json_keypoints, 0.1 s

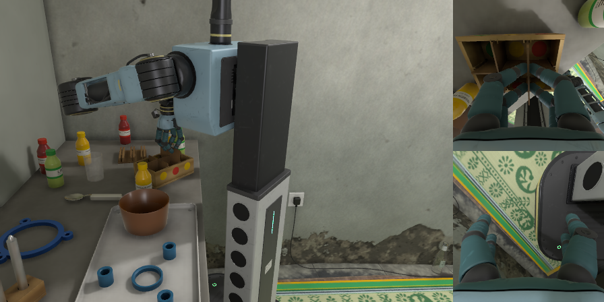R -9 -258 431, -24 0 -97, 0 100 0, 112, tips 19 -66 131, 19 66 131, -19 66 131, -19 -66 131. L 277 -14 900, 0 0 -100, -14 -99 0, 0, tips 18 6 130, 19 -7 131, -19 -6 129, -19 7 130. Base. Camera -521 812 1359, 51 -77 -38, -83 -56 3
{"right": {"points": [19.9, -258.0, 547.1, -9.4, -323.8, 430.7, -9.5, -192.1, 430.9], "thumb": [18.6, -65.9, 131.1], "index": [18.6, 65.8, 131.2], "middle": [-18.6, 65.7, 131.2], "ring": [-18.6, -65.7, 131.2]}, "left": {"points": [276.1, -13.8, 1020.1, 275.2, -24.1, 900.1, 277.9, -4.3, 900.0], "thumb": [18.4, 6.0, 130.4], "index": [18.6, -7.2, 130.8], "middle": [-18.6, -6.4, 129.5], "ring": [-18.6, 7.3, 129.6]}, "base": [0.0, 0.0, 0.000]}

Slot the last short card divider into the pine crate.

{"right": {"points": [20.2, -257.9, 547.1, -9.1, -323.7, 430.8, -9.3, -192.0, 430.8], "thumb": [18.6, -65.8, 131.2], "index": [18.6, 65.7, 131.2]}, "left": {"points": [276.1, -13.5, 991.1, 275.3, -24.0, 871.2, 278.1, -4.2, 871.1], "thumb": [18.3, -5.6, 124.5], "index": [18.6, 11.3, 120.8], "middle": [-18.6, 7.1, 122.5], "ring": [-18.6, -7.3, 122.6]}, "base": [-0.3, 0.0, 0.000]}
